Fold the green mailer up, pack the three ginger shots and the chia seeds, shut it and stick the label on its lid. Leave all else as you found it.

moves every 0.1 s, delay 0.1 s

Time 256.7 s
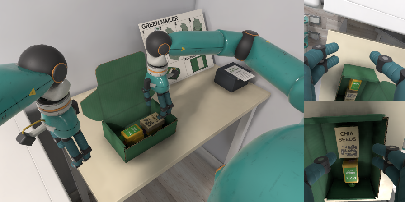C539 R506622396498600500562502421054t500464645i512535646m488535647e578575418 L453603335496600507423493563047t500532645i512468647m488468647e433546260

R534468521499500511500t500503500i500498500m500498500 L511490534510509496500t500495500i500505500m500505500
R533468521500500510500t500507498i500495499m500495499 L509490534510510495500t500497500i500502500m500502500
R531469521500501509500t500502500i500499500m500498500 L506491533510509496500t500495499i500503499m500503499
R524471523499501509500t500506499i500495499m500494499 L500492534507507497500t500497500i500503500m500503500
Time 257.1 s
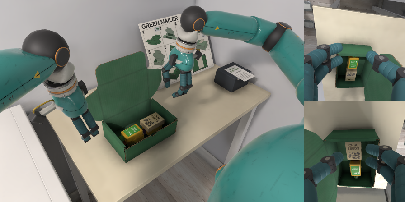C539 R520607406481598500560511421034t500474645i512525646m488525646e602569421 L457599350504598521432487572035t500527646i512474647m488474647e433547267

R513475525499500508500t500499501i500499500m500499500 L494493536504505498500t500496499i500504499m500503499e503499525
R493484529500499504500t500503500i500497500m500497500e501493499 L488495536502503500500t500499500i500502500m500502500
R476490532501498501500t500498501i500501501m500501501e475499504 L484496536501502500500
R466494533501497500500e462501505 L482497536501502500500
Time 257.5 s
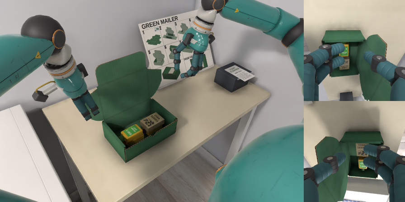C539 R525597417471596499558517420027t500478645i512522646m488522646e612565419 L455595366508596528438483576029t500523645i512477646m488477646e433547277

R466497531m500502500 L484498533
R479495519501499500500 L491496521
R493500506 L497500506500500501500
hold
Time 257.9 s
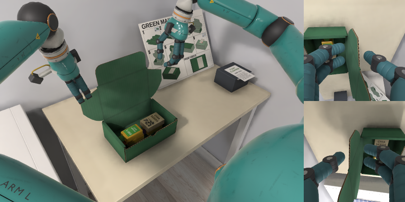C539 R512595428471596498561517422029t500476646i512523647m488522647e598566420 L448594378509596528439483577029t500523645i512477646m488477646e436548289

hold
L499500501
R498500502 L498500502 B498500500
R496500504 L496500503 B495499500
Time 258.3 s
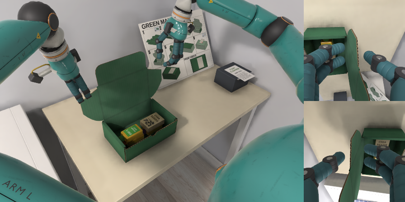C539 R512595429471596499561517423030t500476646i512523647m488523646e597566420 L448594379509596528439483577029t500523645i512477646m488477646e436548289

R494499504 L494499504 B492498500
R492499506 L493499506 B490497500
R491500507 L492500508 B488496500
R489500508 L490501509 B487496500
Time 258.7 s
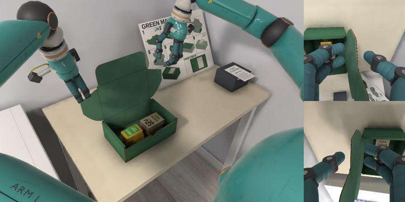C539 R512594429471596499561517423030t500476646i512523647m488523646e597566418 L448594379509596528439483577029t500523645i512477646m488477646e439548289

R490500508 L490500508 B487497500
R491500507 L491499507 B488497500
R491500506 L491500506 B490497500
R493500505 L493501505 B492498500
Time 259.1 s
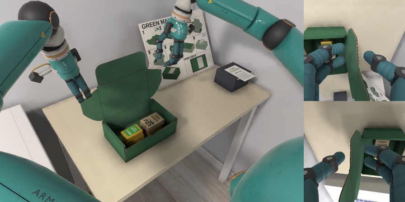C539 R512595429471596498561517423030t500476646i512523647m488523646e597565414 L448594379509596528439483578029t500523645i512477646m488477646e444549289

R497500504 L496501504 B495499500
hold
R499501500
hold
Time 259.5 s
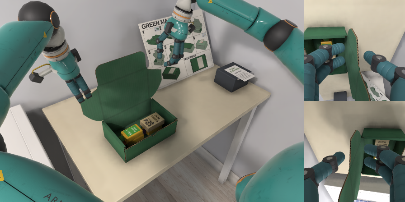C539 R512594429471596499561517423030t500476646i512523647m488523646e596565412 L448594379509596528439483577029t500523645i512477646m488477646e447550289

hold
hold
R497509500t500502500i500498500m500499500 L501509502t500499500i500501500
R494519500t500505500i500495500m500495500 L502519504500499500500t500496500i500504500m500504500
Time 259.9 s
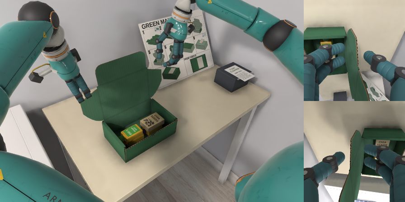C539 R512595429471596499561517423030t500476646i512523647m488523646e596565413 L448594379509596528439483577029t500523645i512477646m488477646e446550289

R493523500t500505500i500495500 L502524506
R493522500t500505500i500495500m500495500 L502523506500499500500t500496500i500504500m500504500
R494522500500501501500t500501500i500499500m500499500 L503522505t500497500i500504500m500504500
R494520500t500506498i500496499m500496499 L503520504501499500500i500502500m500501500
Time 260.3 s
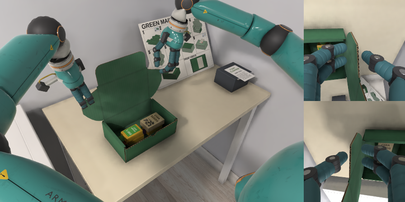C539 R509603429471596499561517423020t500481646i512518647m488519646e595570413 L449603381508596528438483577021t500520645i512481646m488481646e446554291

R497513500t500502500i500498500m500499500 L501513503i500502500m500502500
Rt500506498i500495499m500496499 L500505501t500497499i500502499m500502499
R500500500t500498501i500500501m500500501 Lt500499500i500501500m500501500
Lt500496499i500503499m500502499
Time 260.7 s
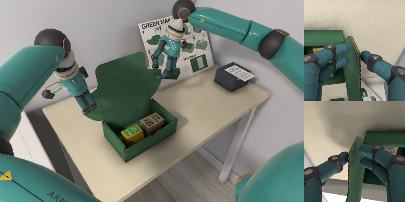C539 R508609429470595499560518422013t500485645i512515646m488516646e595572413 L449609382508595529438482576016t500517645i512484646m488483646e446556291

Rt500502501i500497500m500498500 Lt500499501i500501501m500501501
Ri500494500m500495500 Lt500497501i500503501m500503501
Rt500505500m500495500 Lt500497501i500503501m500503501
Rt500505500i500495500m500495500 Lt500496500i500505500m500505500
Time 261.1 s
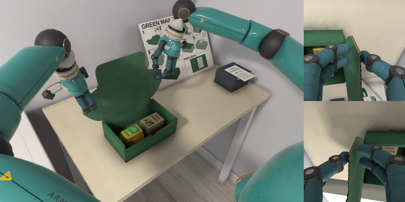C539 R508609429470595499560518422010t500487645i512512647m488514646e595573413 L450609382508595529437482576012t500515645i512485647m488485646e446556291

Rt500505500i500494500m500495500 Lt500495500i500505500m500505500
Rt500501500i500494500m500495500 Lt500495500i500505500m500505500
Rt500499500i500499499m500495500 Lt500495500i500505500m500505500
Rt500505498i500495498m500498499 Lt500501500i500501500m500505500
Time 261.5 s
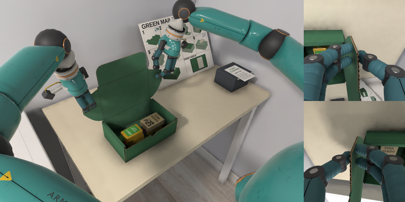C539 R508609429470595499560518422002t500490646i512508648m488509647e595572413 L450609382508595529437482576002t500510646i512490647m488490647e446556291

Rt500514493i500491495m500493496 Lt500495498i500505498m500503499
Rt500521489i500485493m500488493 Lt500486493i500510495m500508496
Rt500522488i500483491m500486492 Lt500479489i500515493m500513493
Rt500521489i500483492m500486493 Lt500479488i500517492m500514492
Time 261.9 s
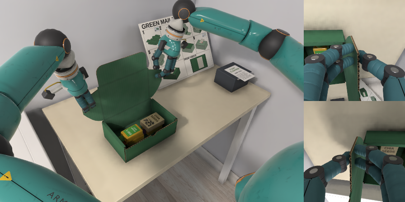C539 R508609429470595499560518422000t500491645i512507647m488507646e595573413 L450609382508595529437482576000t500509646i512492647m488493647e446556291

Lm500515493
R500500500500500500500
Lt500480489
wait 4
L499499500
hold
hold
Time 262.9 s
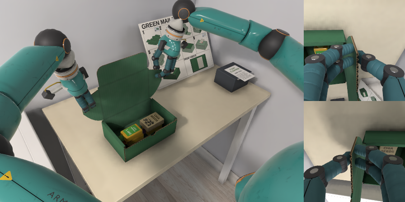C539 R508609429470596498560517422000t500492645i512507646m488507646e595573413 L449609382508595529437482576000t500508645i512492647m488493646e446556291

L499499500500500500500
hold
R501500499500501500500 L501499499500499500500
R504501494499507501500 L505500494501493499500
R508501488498514502500 L509500489502486498500
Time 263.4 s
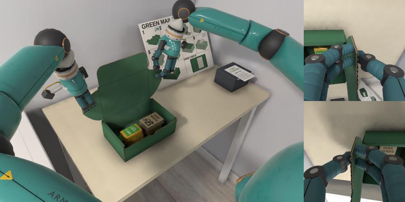C539 R508609428471596499560517422000t500492645i512507646m488507646e595572413 L450609382508596528437483576000t500508645i512492647m488493646e446556291

R510501485498517503500 L512501487502483497500
R509502485498518503500 L512501487502482497500
R507502487498518503500 L511501489502482498500
R505502488498517503500 L510501491502483498500
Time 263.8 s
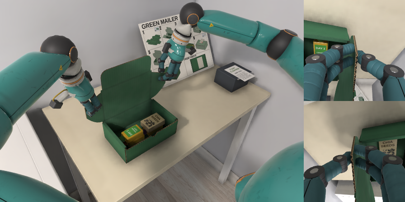C539 R512609423467594504539517409000t500492645i512506646m488507646e602573414 L454609377504594533420483558000t500508645i512493646m488493646e443554284

R503502489498517503500 L509501494503483498500
R502502490499517503500 L509501496503482498500e500493493
R501503491499517503500 L509502497503483497500i500514493m500516492e501493497
R501503491498517504500 L509502498503483497500
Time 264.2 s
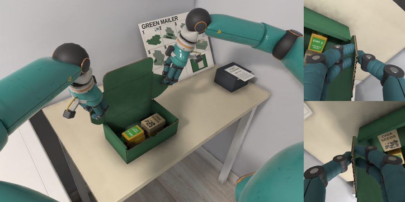C539 R513610419465593511513517402000t500492645i512506646m488507646e606573414 L457610374497593537408483535000t500508645i512494646m488493647e443552280

R500503491498517504500 L509502499503483497500
R499503491497517504500 L509502498503483496500
R498503491494516505500 L509502499504484493500
R497503491492515506500 L509502500504485491500
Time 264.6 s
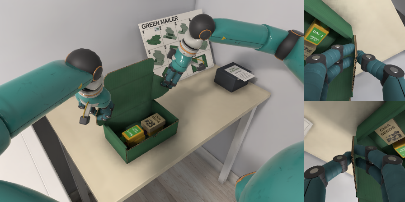C539 R514610416464592517490515402000t500492645i512506646m488507646e607574414 L461610373492592539402486513000t500508645i512494646m488493647e443550279

R497503491492514507500 L509502501504486490500
R496503491491514507500 L509502501504486490500
R495503492490513506500 L509502502504486489500
R495503492490513506500 L509502503503487489500
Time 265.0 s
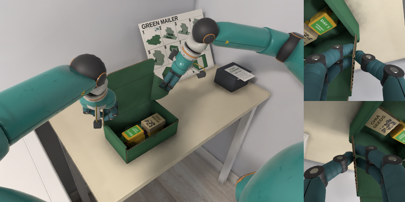C539 R514611412459590516467502406000t500492645i512506646m488507646e609576414 L464611373494590543401498489000t500507645i512493646m488493647e442551278

R494504492490513506500 L508502503502487489500
R494504492490514506500 L509503503503486489500e500501500
R495506492490514506500e502505500 L509505502503486489500e500501498
R497508491491513506500 L509507500503488490500t500482491i500517492
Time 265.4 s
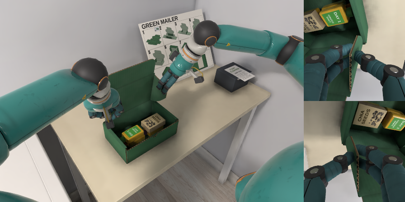C539 R512612408454588511446483417000t500493644i512507647m488507646e609578414 L468612374499588547407517467000t500507644i512492647m488493646e442552277

R500512491497508505500t500518491i500481491m500485493 L509511497504493495500
R504518489503502505500 L509516493506497501500
R507522489507499505500 L508521490507500505500i500519490m500516491
R507525490508499506500t500517492i500479489 L507524490507502506500
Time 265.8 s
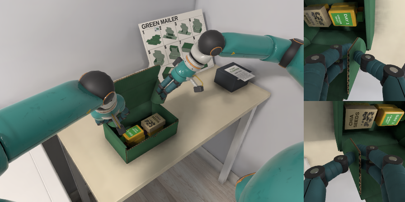C539 R512615404448584514438474426000t500494644i512509648m488507646e613581414 L473615372499584554413526457000t500506644i512491648m488493646e441554275

R506525492509498506500e509510497 L506524492508503507500e493524494
R505523494509497506500e513514496 L506523493508503507500e491543492
R503517496506497504500 L503516495506502505500e494540494
R500508499 Le498519497
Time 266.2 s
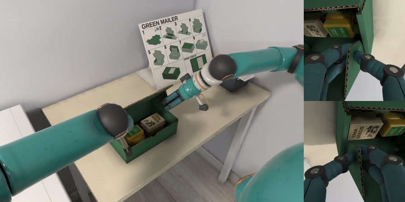C539 R516624400440576524442479421000t500494644i512509648m488507646e620586413 L475624368491577564410521463000t500506644i512491648m488493645e438565271

L500504500
R499503501500500499500
Lt500484492i500520489m500516493
Rt500515492i500478487
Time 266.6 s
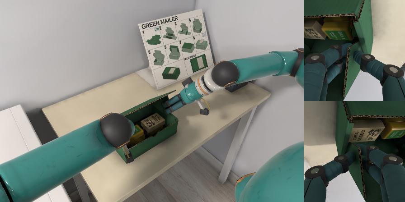C539 R516625400438574525443479420000t500494644i512509648m488507646e621588413 L476625368490575566409520464000t500506644i512491648m488493645e438570270

Rt500514493i500480489m500486493
Rt500506497i500491496m500494497
Rt500499500i500501500m500501500
Rt500498500i500502500m500502500
Rt500497500i500503500m500503500
Rt500497500i500504500m500503500 Li500521488
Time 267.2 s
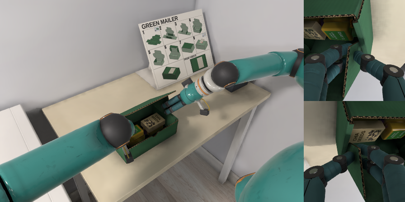C539 R516626400438575525443480420001t500492644i512511648m488509646e621588413 L476625368490575566409520464000t500506644i512491648m488493646e438570270

Rt500490501i500510499m500509500
Rt500478501i500516499m500517501
Rt500467500i500521499m500523501
Rt500471500i500525499m500527500
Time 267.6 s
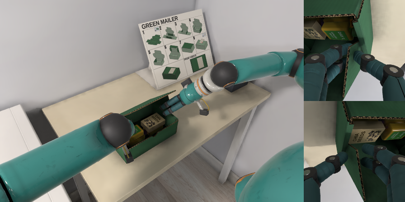C539 R516626400439575525443480420029t500476645i512523648m488521647e621588413 L475625368490575566409520464000t500506644i512491648m488493646e438570270

Rt500475500i500526499m500528500
Rt500483500i500523499m500523499
R500500500
Rt500495500
